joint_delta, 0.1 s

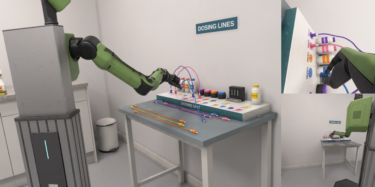R joints 17 44 77 -42 -4, 587 -600 919, 18 -73 -66, 97 2 25, 2, tips 17 34 124, 18 57 125, 7 45 62, -10 43 56. Torso joints 696. Base. Camera -1066 -602 1220, 97 17 -19, 15 -98 -9

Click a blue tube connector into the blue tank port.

R605451372510296499t501516494i501485494m500500501r500500501 B500500500
